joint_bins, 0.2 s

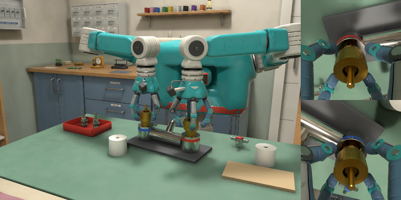R joints 101 40 -80 91 -78 86 10, 476 -86 93, 0 0 -100, -48 -87 0, 55, tips 0 -34 123, 34 0 123, 0 34 124, -34 0 123. L joints 103 34 -83 78 -76 86 -7, 515 69 95, 0 0 -100, 33 -94 0, 54, tips 0 34 123, 34 0 123, 0 -34 123, -34 0 123. Torso joints 340. Base. Camera 1262 230 338, -91 -35 -23, -36 93 0

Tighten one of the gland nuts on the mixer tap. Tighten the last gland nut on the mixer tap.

124 126 134 127 124 133 44 111 128 128 128 128 128 128 128 128 128 128 128 128 131 128 123 128 132 125 213 111 128 128 128 128 128 128 128 128 128 128 128 128 128 128 128 128
